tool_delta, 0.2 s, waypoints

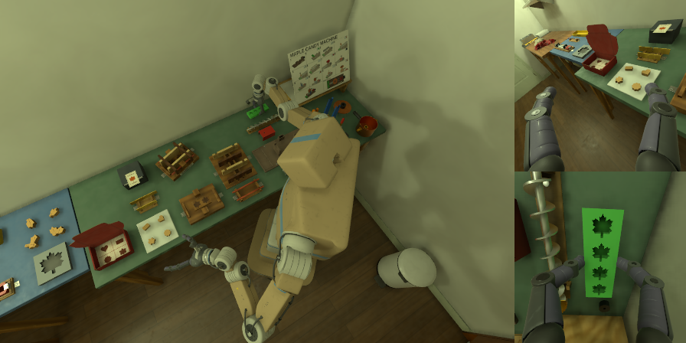R 12 1262 1065, -2 100 2, -54 -2 84, 41, tips 0 -29 146, 0 29 147. L -327 1089 169, -92 37 16, 27 28 92, 126, tips 0 75 146, 0 -74 147. Base. Camera 1303, 1 89 45, 100 -1 0

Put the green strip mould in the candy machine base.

R528494490493500519486t500514496i500479494 L500500500t500500500i500500500 B500500501
